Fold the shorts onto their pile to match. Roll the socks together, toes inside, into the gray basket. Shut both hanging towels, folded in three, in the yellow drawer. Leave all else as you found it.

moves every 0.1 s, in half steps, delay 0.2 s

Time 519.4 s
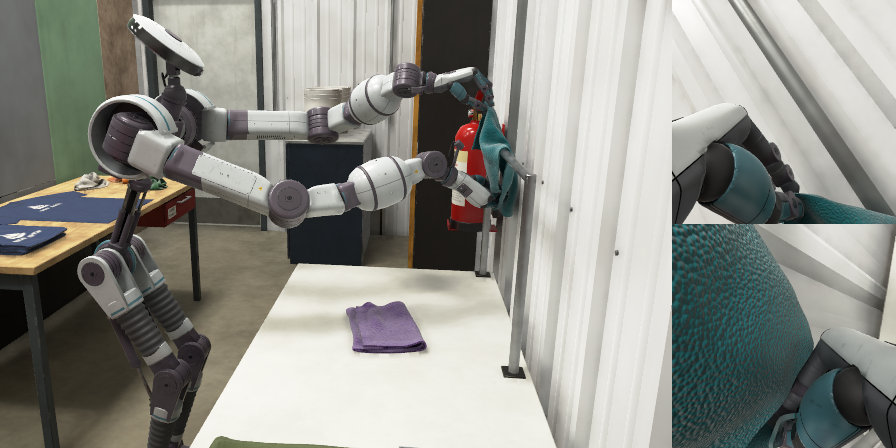C515 R625596711576509564539572443000t513545653i530556653m509565656e466598662 L611528708574567491434574509000t526456655i531435655m506441651e487557800

hold
hold
hold
R504548520492496508500
R502562510478496510500
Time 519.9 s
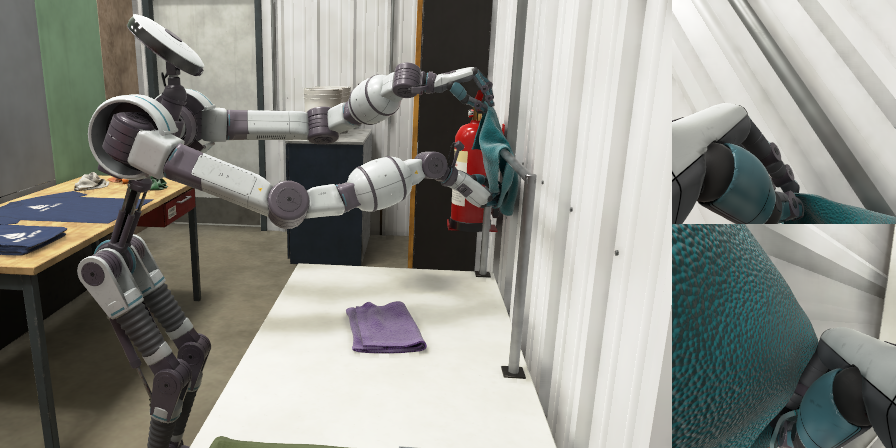C515 R625595712576505564540575447000t513546653i529556653m509565656e466598663 L612528708574567491434574509000t526456655i531435655m506441651e487557800

R502566502472498510500
R502566498472498510500i499482491
R502564494472498512500
R502566490470496512500
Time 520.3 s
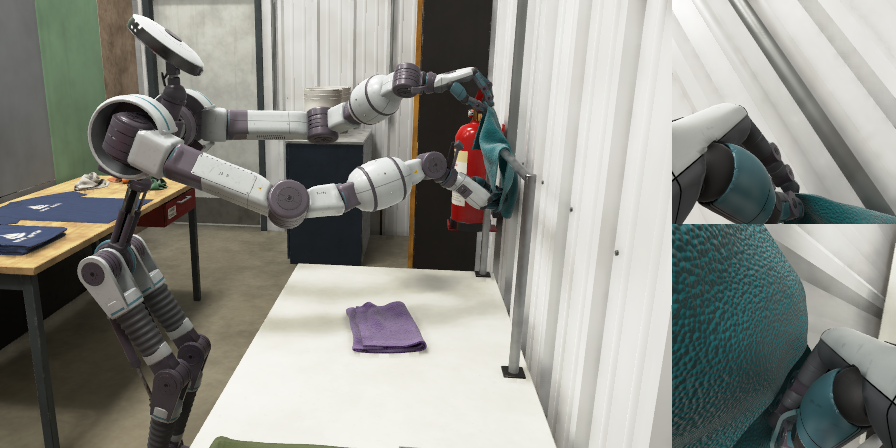C515 R625599709576516563539566436000t513546653i529556653m509564656e466597662 L611528708574567491434574509000t526456655i531435655m506441651e487557800

R502564484470498512500
R502564480470498512500e502494492
R502560478472498512500
R502556476474500512500
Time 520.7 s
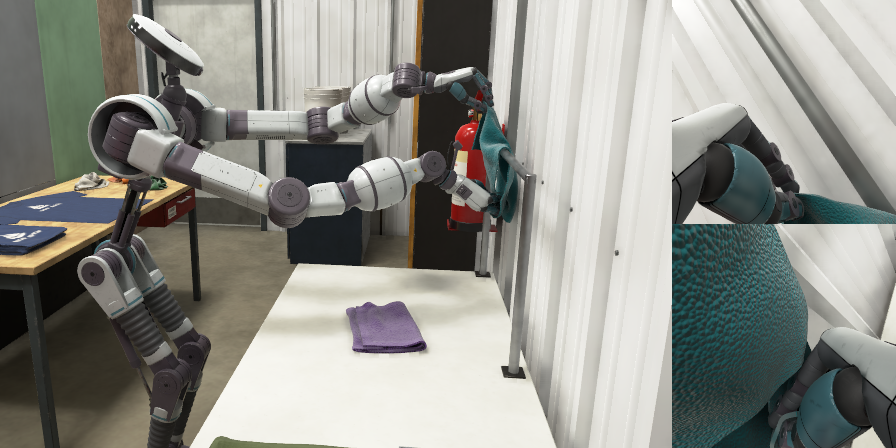C515 R624604704576532557537550422000t512546653i529556653m509565656e467596660 L611528709574567491434574509000t526456655i531435655m506441651e487557801

R504554486484500512500
hold
hold
hold
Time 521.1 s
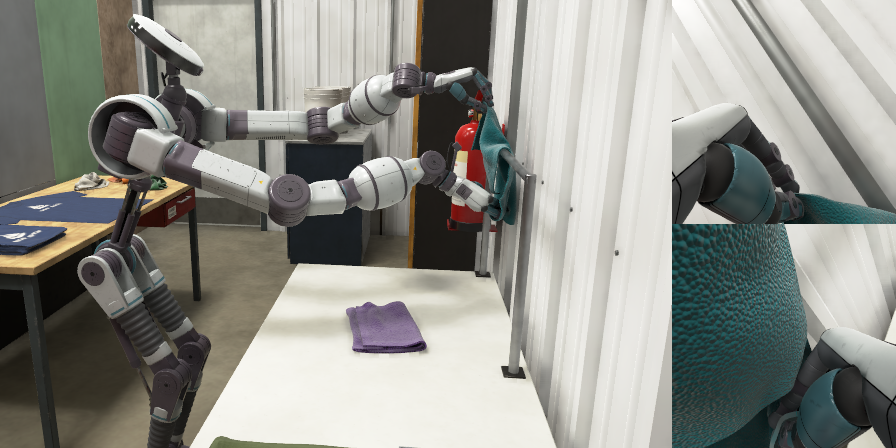C515 R623607699575545548535534413000t512546653i529556653m509565656e467594657 L611529709574567491434574508000t526456655i531435655m506441651e487557801

R502550490492500510500
R500556474478500510500
R500556464470500512500
R501552462472502512500
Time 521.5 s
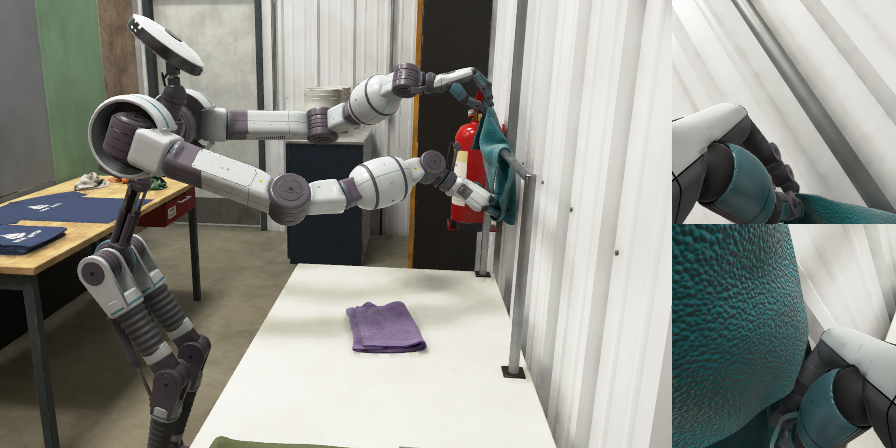C515 R623607698574548547535531412000t512546653i529556653m509565656e467593657 L611529709574567491434574508000t526456655i531435655m506441651e487557800

R501546462472502512500
R503544464476502512500
R504544472486502510500
R504544482
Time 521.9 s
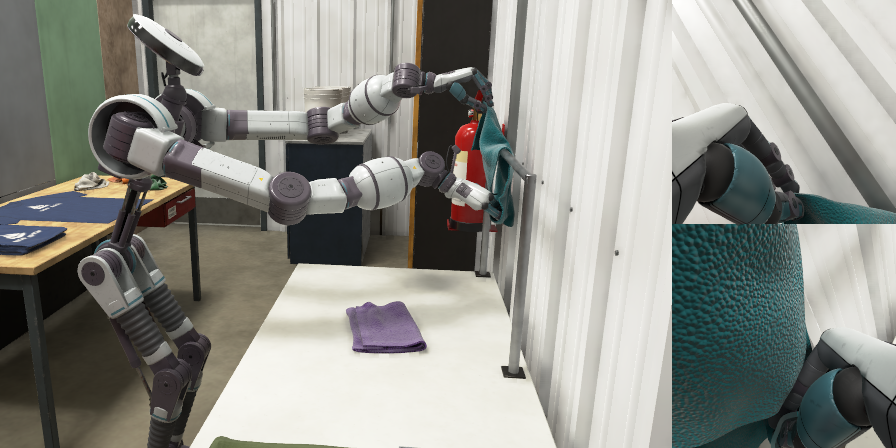C515 R622609691573559534534511407000t512546653i529556653m509565656e468592655 L611529710574567491434574508000t526456655i531435655m506441651e487557801

hold
hold
hold
R502548476494502510500e498502492
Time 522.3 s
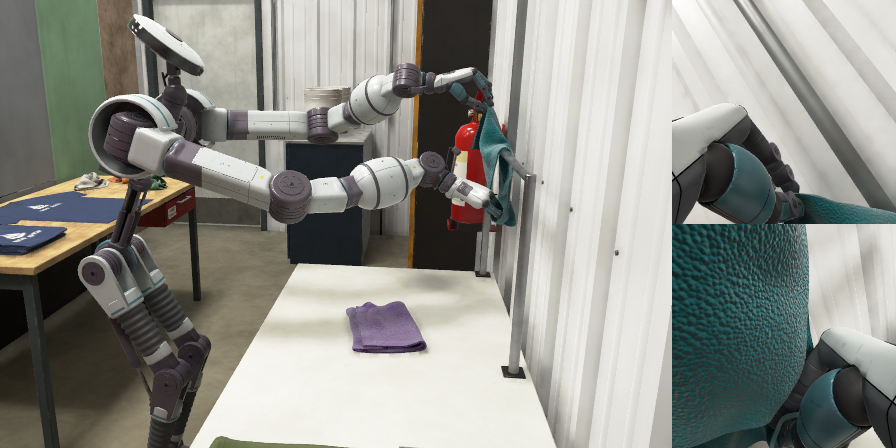C515 R622609688573562529534503406000t512546653i529556653m508565656e468591654 L612529710574567491434574508000t526456655i531435655m506441651e487557800

R499552462482502510500e498502488
R497548452476502512500
R499542452476502512500
R501538450476504512500
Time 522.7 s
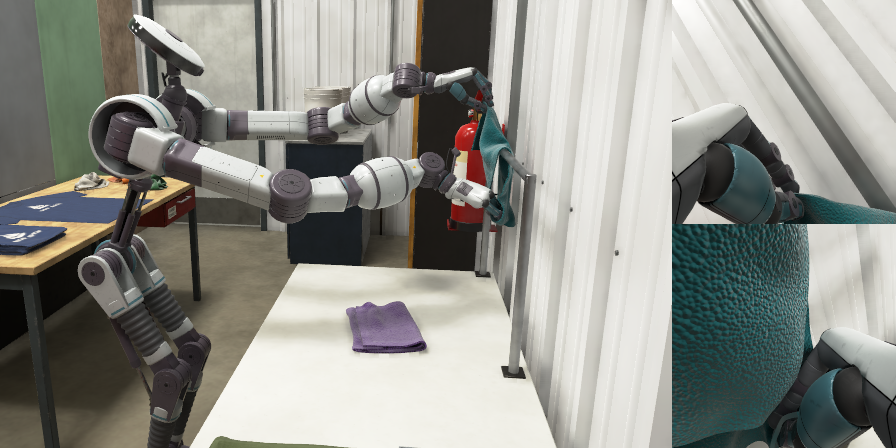C515 R621610686572565524534497406000t512546653i529556653m509565656e468590653 L611529710574567491434574508000t526456655i531435655m506441651e487557800

R503534452476504510500
R503536460486504510500
hold
hold
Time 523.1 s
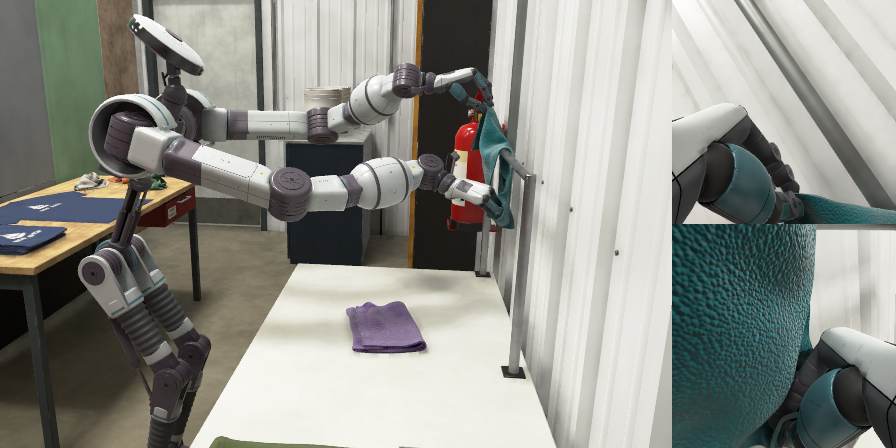C515 R620609679570570510534479409000t512546653i529556653m508565656e468589651 L612529710574567491434574508000t526456655i531435655m506441651e487557801

hold
hold
R501540462494504508500
R497538448482504510500
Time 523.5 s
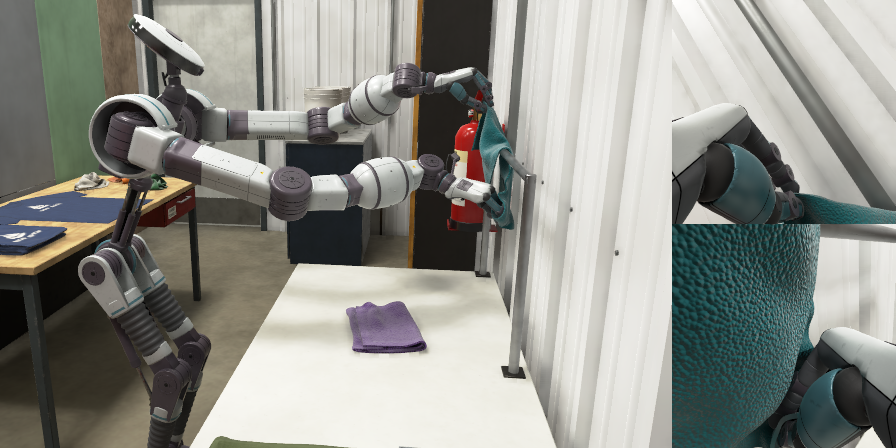C515 R620608678570571508534476409000t512546653i529556653m508565656e468588651 L612529710574567491434574508000t526456655i531435655m506441651e487557800

R497530440476504510500
R497524442474504510500
R499518440474506510500e500490484
R499516444476506510500
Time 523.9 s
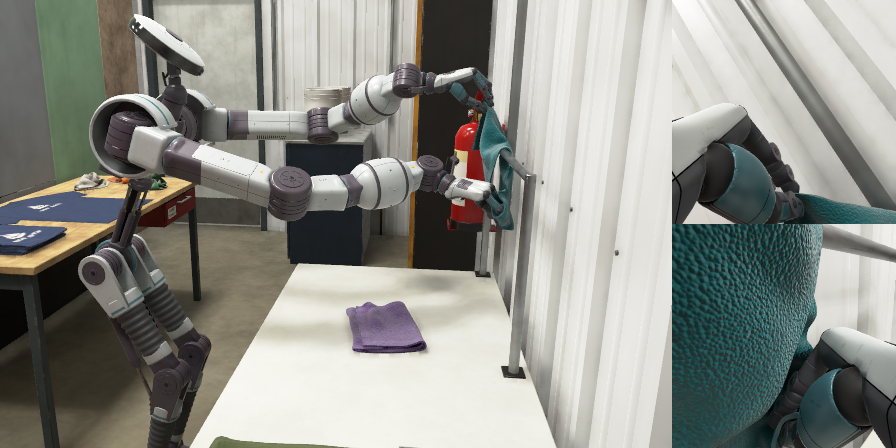C515 R619608674569572499535465413000t512546653i529556652m509565656e468587649 L612529710574567491434574508000t526456655i531435655m506441651e487557801

R501518450486506508500
hold
hold
hold
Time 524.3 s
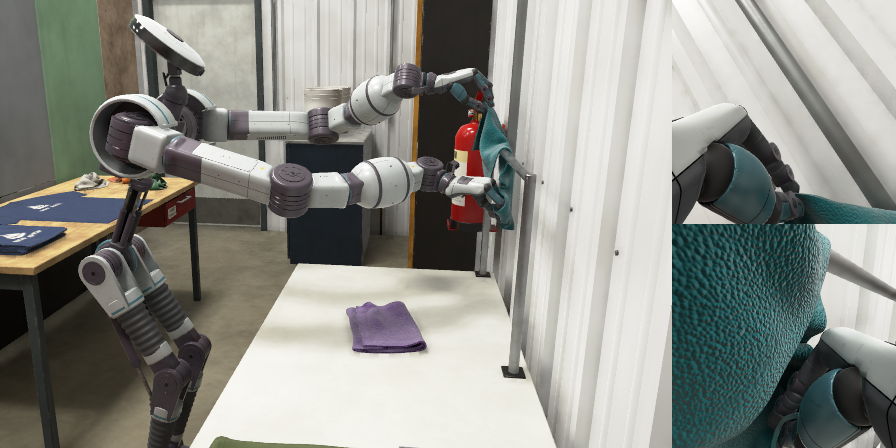C515 R619604669567573485536451421000t511546653i529556652m508565656e468585647 L612529710574567491434574508000t526456655i531435655m506441651e487557800

hold
R499522458494506506500
R497512448482506508500
R497502442476506508500
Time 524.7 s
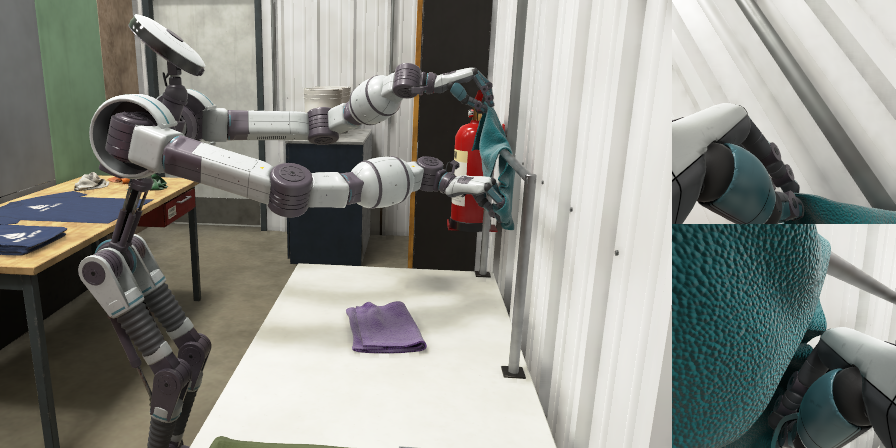C515 R619604668567573485536451421000t511546653i529556652m508565656e468584647 L612529710574567491434574508000t526456655i531435655m506441651e487557800

R497496444474506508500
R497490444472506508500
R497488446472506508500
R497496454482506506500
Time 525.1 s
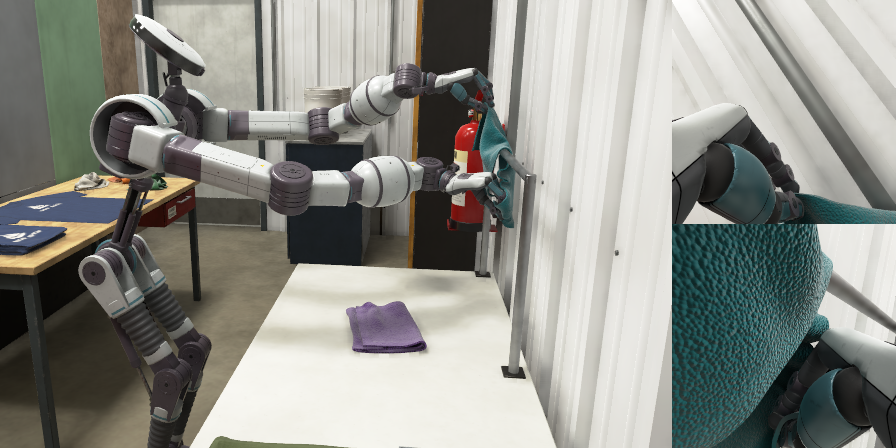C515 R618600663565570472537438430000t511546653i529556652m508565656e469582645 L612529710574567491434574508000t526456655i531435655m506441651e487557800

hold
hold
hold
hold
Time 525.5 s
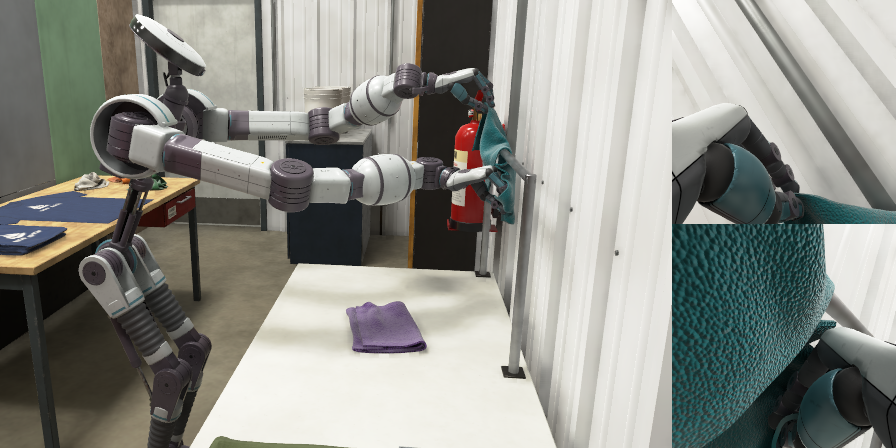C515 R618595660564567462538429440000t511546653i529555652m508565656e469580643 L612529710574567491434574508000t526456655i531435655m506441651e487557800

R500534480518504502500e498506498
R502548492530504500500e498512506
R502556498538506499500
R502558500538506499500
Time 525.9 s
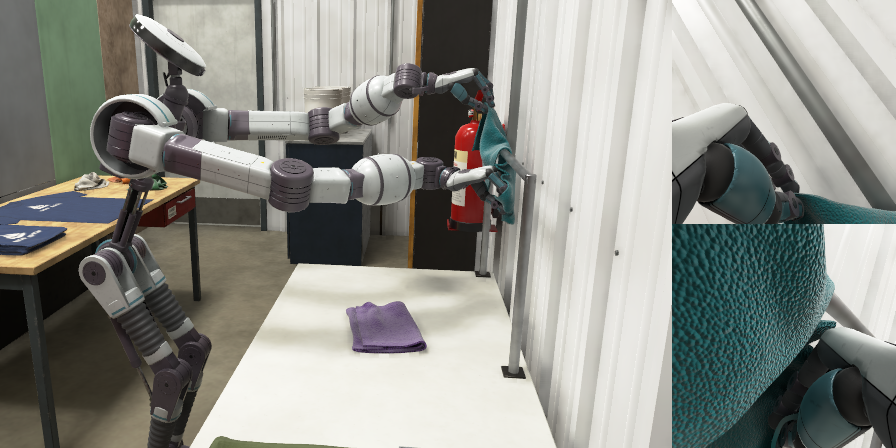C515 R618596660564568464538431438000t511546653i529555652m508565656e469580643 L612529710574567491434574508000t526456655i531435655m506441651e487557800

R502560500538506499500
R502562502538504501500
R504560502540504501500
R506560504540504501500
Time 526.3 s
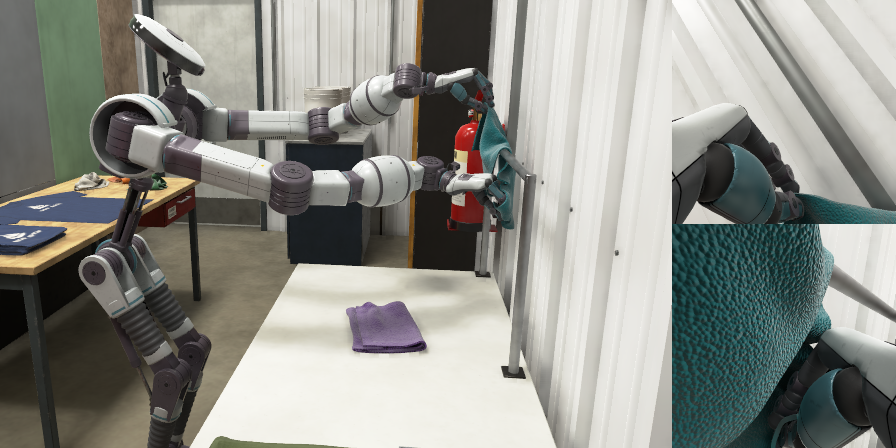C515 R619603667566572480536446424000t511546653i529555652m508565656e469583647 L612529710574567491434574508000t526456655i531435655m506441651e487557800

R506562506540506501500
R504562508538506501500e496522508
R504556496526504504500
R504550482514504506500
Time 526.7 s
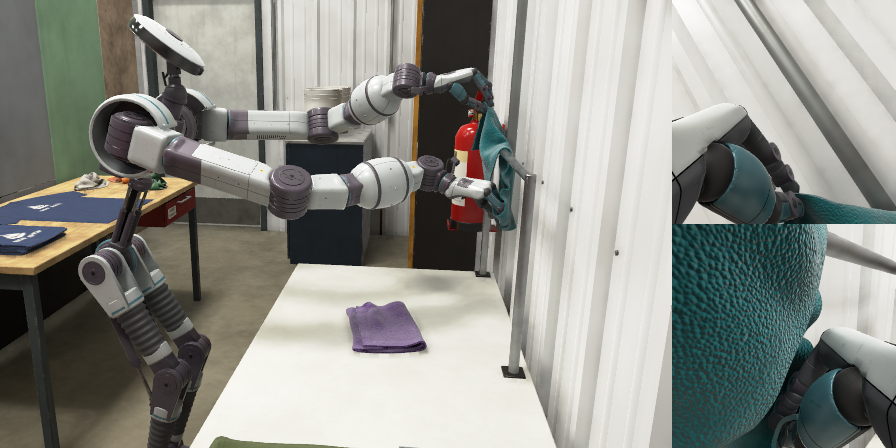C515 R619607674569573498535465413000t511546653i529555652m508565656e468587649 L612529710574567491434574508000t526456655i531435655m506441651e487557800

hold
hold
hold
R504558488520504506500
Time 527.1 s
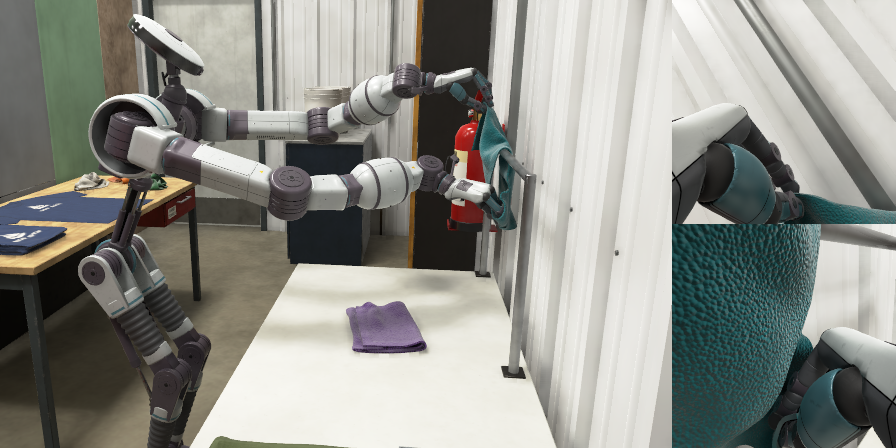C515 R620609677570571505535472410000t511546653i529555652m508565656e468588650 L612529710574567491434574508000t526456655i531435655m506441651e487557800

R506568502534504504500
R506572514542504503500
R508572516540504505500
R510570518540504505500
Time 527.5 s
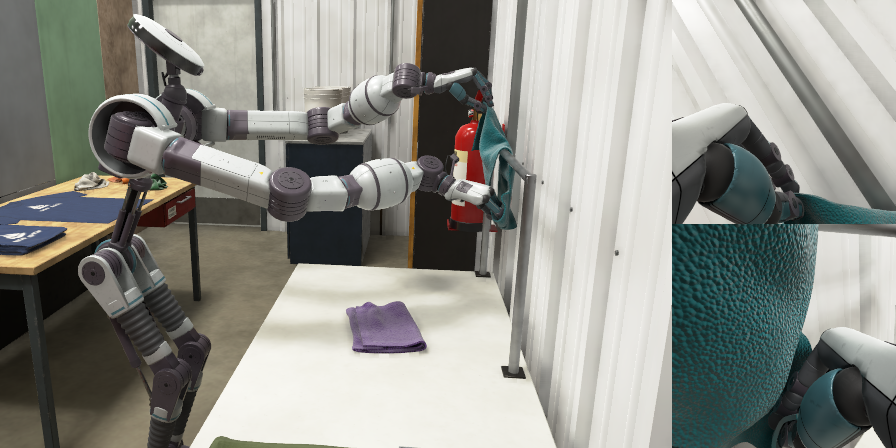C515 R620610680571570511535480409000t511546653i529555652m509565656e468589651 L611529710574567491434574508000t526456655i531435655m506441651e487557800

R510568518536504506500
R508568508526504508500
hold
hold
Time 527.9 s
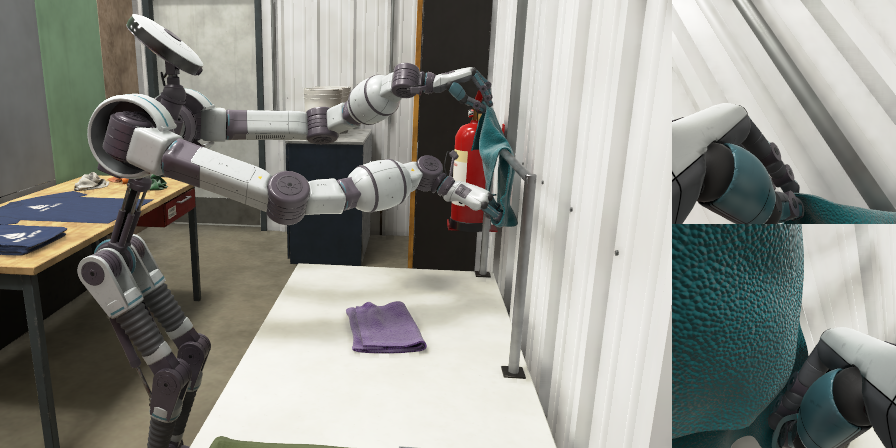C515 R620611687573563526535499406000t511546653i529555652m509565656e467592653 L611529710574567491434574508000t526456655i531435655m506441651e487557800

R508566486508502510500
hold
hold
R506564488
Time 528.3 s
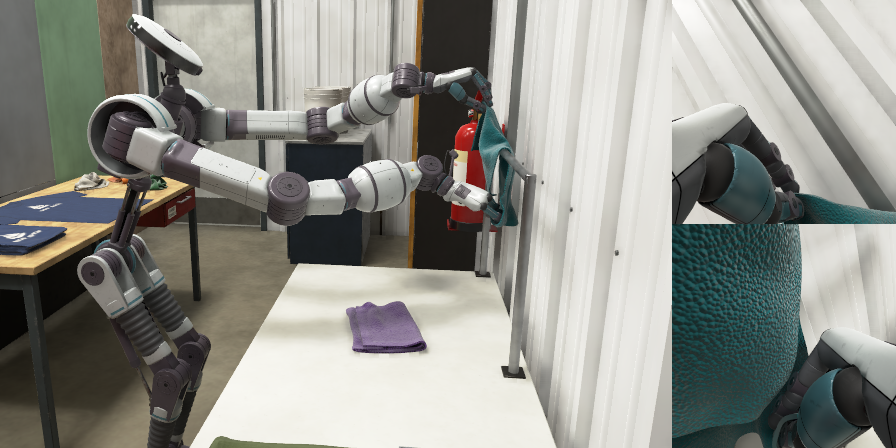C515 R621611688573562528535502406000t511546653i529555652m509565656e467593654 L611529710574567491434575508000t526456655i531435655m506441651e487557800

hold
hold
hold
hold
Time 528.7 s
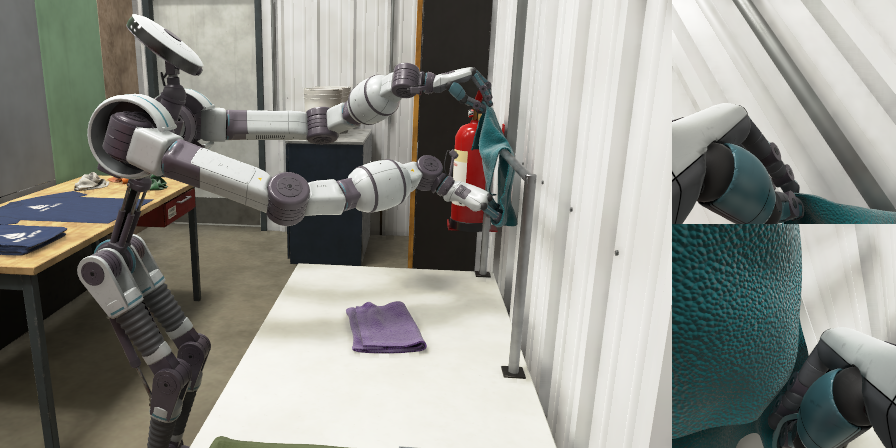C515 R621611688573562528535502406000t511546653i529555652m509565656e467593654 L611528710574567491434575508000t526456655i531435655m506441651e487557800

hold
hold
hold
hold
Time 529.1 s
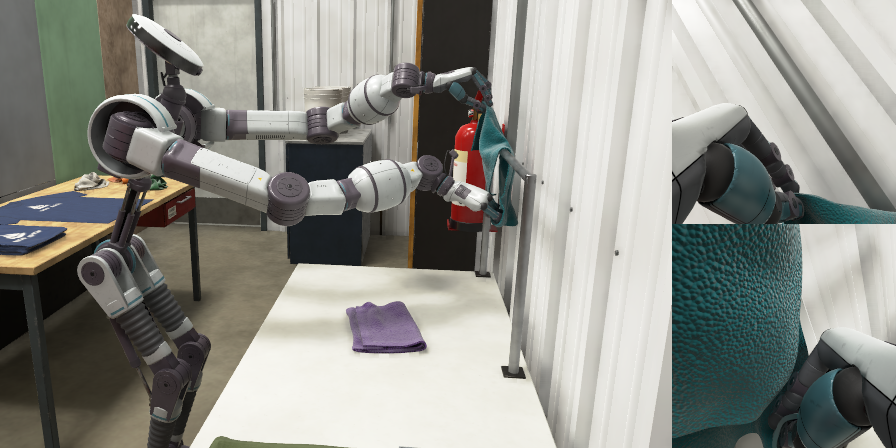C515 R621611688573562528535502406000t511546653i529555652m509565656e467593654 L611528710574567491434575508000t526456655i531435655m506441651e487557800

hold
hold
hold
R508548488
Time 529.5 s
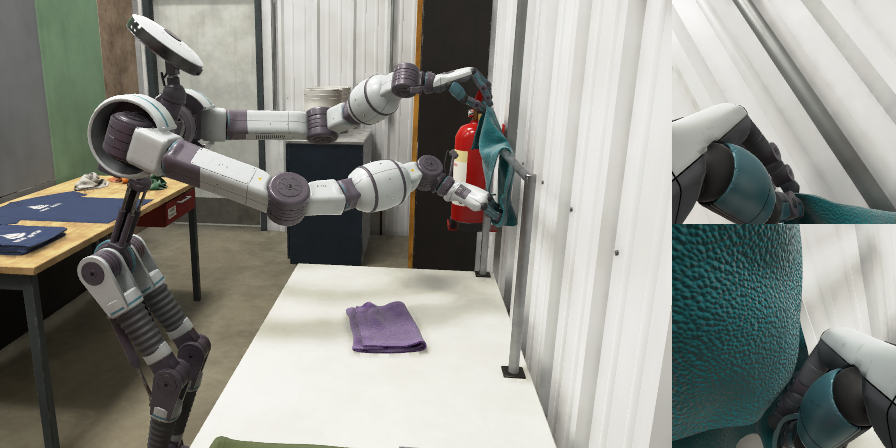C515 R621611688573562528535502406000t511546653i529555652m509565656e467593654 L611528710574567491434575508000t526456655i531435655m506441651e487557800

R510530488
R512520488e504488502
R510512490
R506506490
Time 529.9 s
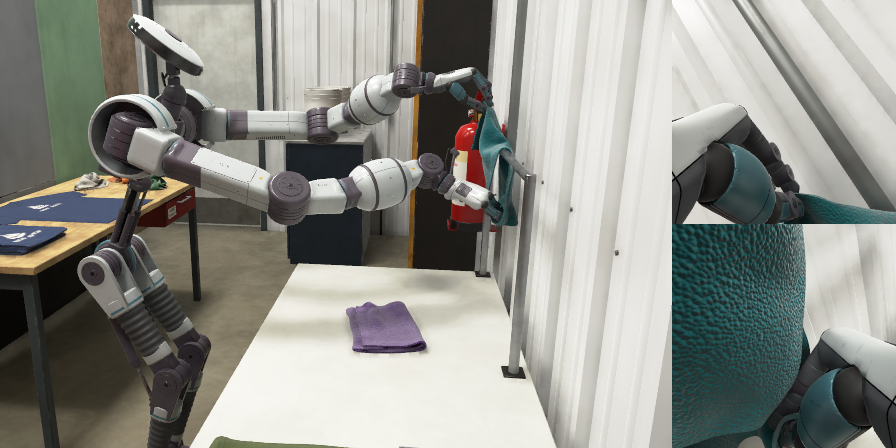C515 R621610688573563529535503406000t511546653i529555652m509565656e467592654 L611529710574567491434574508000t526456655i531435655m506441651e487557800

R504502492
R504506494t514537485
hold
hold
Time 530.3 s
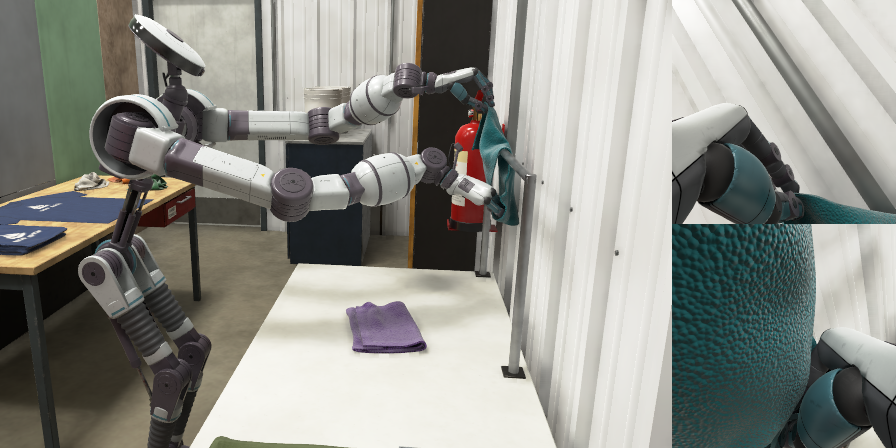C515 R622606687572563529534505406000t511546653i529555652m507565656e469589654 L612529709574567491434574508000t526456655i531435655m506441651e487557800

R500518494
hold
hold
hold
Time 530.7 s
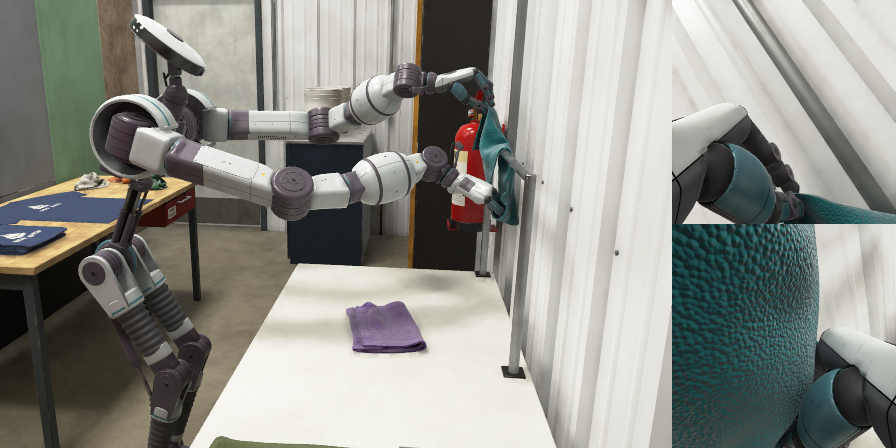C515 R622606687571563529534506406000t510546653i529555652m507565656e469588654 L612529709574567491434574508000t526456655i531435655m506441651e487557800

hold
hold
hold
hold
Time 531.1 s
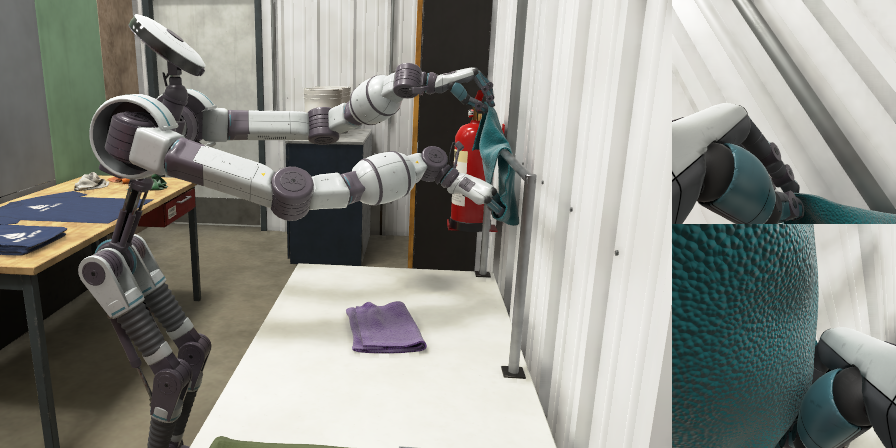C515 R622606687571563530534506406000t510546653i529555652m507565656e469588654 L612529709574567491434574508000t526456655i531435655m506441651e487557800

hold
hold
hold
hold
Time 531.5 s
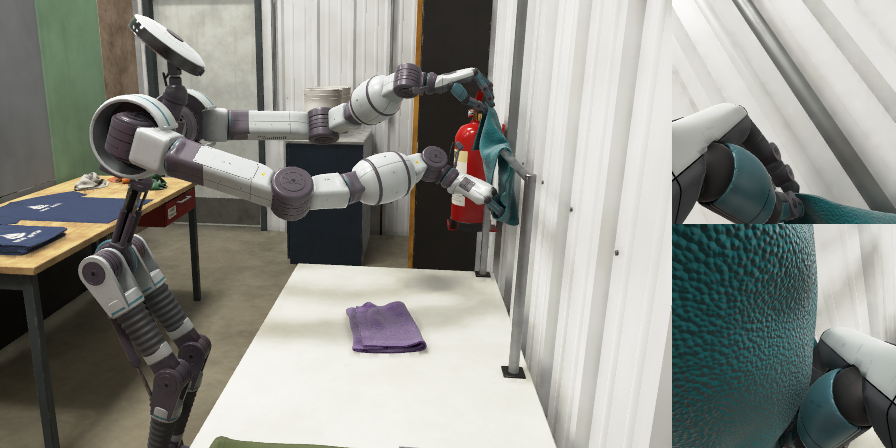C515 R622606687571563530534506406000t510546653i529555652m507565656e469588654 L612529709574567491434574508000t526456655i531435655m506441651e487557800

hold
R490510500504494512500 L504506504
R480504504504488522500 L506506508
R474500500506486528500 L506504512
R474502498506484530500 L504504510
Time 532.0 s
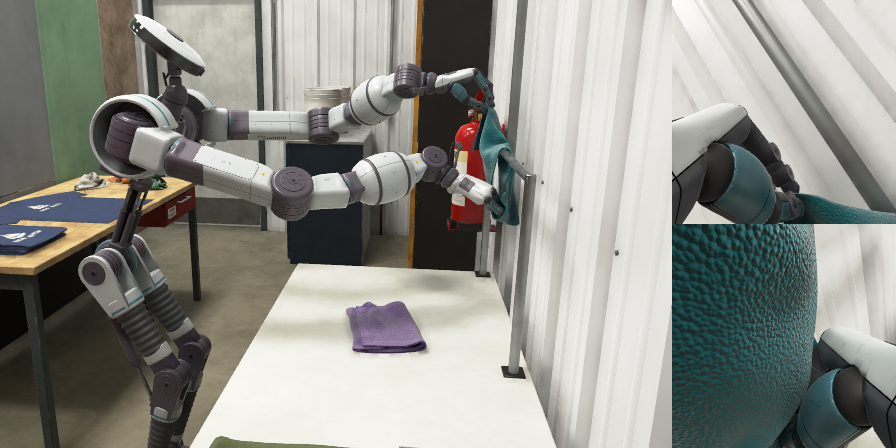C515 R622606688570565531535507407000t510546653i529555652m507565656e469588654 L612529710574567491434574508000t526456655i531435655m506441651e487557801

R476502494508484530500 L504504514
R478500496508482530500 L506504516
R478500496510482530500 L508504520
R478498496510484528500 L508504520
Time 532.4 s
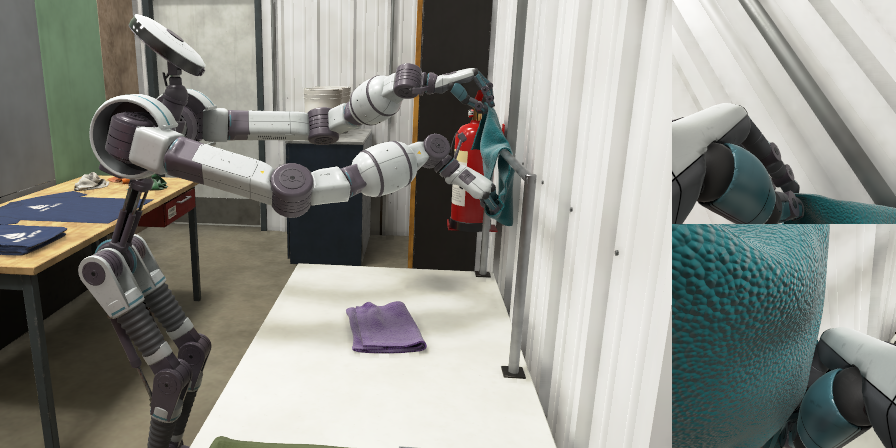C515 R616604689554574539543516411000t510546653i529555652m507565656e469585651 L613529712574567491434574508000t526456655i531435655m506441651e486557802

R478498496510484528500 L506506520e496496518
R478496496510484528500 L504504520
R478496496512484530500 L504502520
R478494496512484530500 L506500520
